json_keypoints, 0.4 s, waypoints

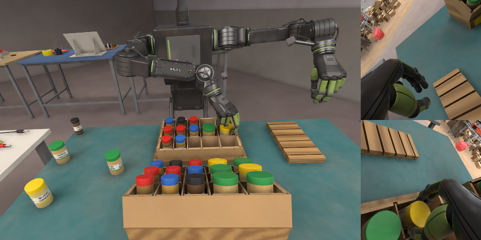R 454 168 877, 1 -1 -100, 71 70 0, 45, tips 15 15 124, 24 75 126, 7 75 126, -10 43 56, -22 41 51. L 480 457 1004, 0 -1 -100, -100 0 0, 15, tips 15 -32 124, 24 -62 126, 7 -62 125, -10 -41 66, -21 -39 59. Base. Camera 1116 47 1317, -85 -7 -51, -4 100 -7
{"right": {"points": [452.4, 169.7, 997.2, 430.7, 145.4, 877.2, 476.8, 190.9, 877.2], "thumb": [15.2, 15.4, 124.2], "index": [23.6, 75.2, 125.6], "middle": [6.6, 75.2, 125.9], "ring": [-10.2, 42.7, 56.3], "little": [-21.7, 41.4, 51.3]}, "left": {"points": [481.0, 458.3, 1124.4, 463.0, 457.5, 1004.5, 497.9, 457.3, 1004.3], "thumb": [15.0, -31.8, 124.2], "index": [24.0, -61.7, 125.6], "middle": [6.7, -61.6, 125.3], "ring": [-10.2, -40.6, 66.0], "little": [-21.4, -38.8, 59.3]}, "base": [0.0, 0.0, 0.000]}

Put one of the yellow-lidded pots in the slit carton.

{"right": {"points": [452.4, 169.5, 995.1, 426.8, 141.4, 875.2, 480.3, 194.1, 875.0], "thumb": [15.2, 11.4, 124.2], "index": [23.8, 81.0, 125.5], "middle": [6.6, 82.0, 125.8], "ring": [-10.5, 42.2, 55.7], "little": [-21.0, 40.5, 52.2]}, "left": {"points": [481.2, 458.2, 1124.3, 463.3, 457.5, 1004.3, 498.1, 457.3, 1004.2], "thumb": [15.0, -31.8, 124.4], "index": [23.9, -62.3, 125.7], "middle": [7.3, -62.0, 124.4], "ring": [-10.3, -40.5, 65.0], "little": [-20.6, -39.0, 59.5]}, "base": [0.1, -0.1, 0.000]}
